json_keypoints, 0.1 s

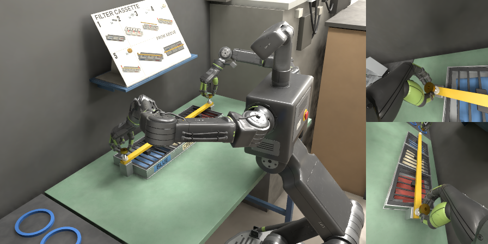R 476 -318 121, 0 0 -100, 50 86 0, 24, tips 16 27 124, 24 65 125, 7 66 125, -10 43 56, -22 42 51. L 548 301 125, -1 1 -100, -86 -50 0, 24, tips 15 -27 124, 24 -66 125, 6 -66 124, -10 -43 56, -22 -42 51. Base. Camera -327 1231 915, 47 -74 -48, -86 -51 -5
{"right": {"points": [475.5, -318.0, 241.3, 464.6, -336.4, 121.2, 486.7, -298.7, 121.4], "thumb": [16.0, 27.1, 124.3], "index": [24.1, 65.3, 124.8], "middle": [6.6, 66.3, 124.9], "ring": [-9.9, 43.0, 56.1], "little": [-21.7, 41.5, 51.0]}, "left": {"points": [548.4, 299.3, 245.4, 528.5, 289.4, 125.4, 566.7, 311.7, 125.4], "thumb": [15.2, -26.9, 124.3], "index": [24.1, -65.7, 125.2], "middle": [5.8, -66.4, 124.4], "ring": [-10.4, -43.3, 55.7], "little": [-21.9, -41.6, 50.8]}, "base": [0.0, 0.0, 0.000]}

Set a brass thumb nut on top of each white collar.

{"right": {"points": [475.2, -317.9, 238.5, 468.1, -329.9, 118.4, 482.8, -304.6, 118.6], "thumb": [17.3, 40.0, 121.2], "index": [23.3, 59.9, 123.3], "middle": [6.3, 60.3, 122.9], "ring": [-10.1, 42.9, 55.9], "little": [-21.2, 41.5, 50.9]}, "left": {"points": [548.7, 299.3, 242.4, 535.2, 293.1, 122.4, 560.6, 307.9, 122.4], "thumb": [15.6, -39.9, 121.2], "index": [22.4, -59.6, 123.8], "middle": [6.6, -59.9, 122.1], "ring": [-10.7, -43.7, 55.4], "little": [-21.1, -40.7, 51.2]}}
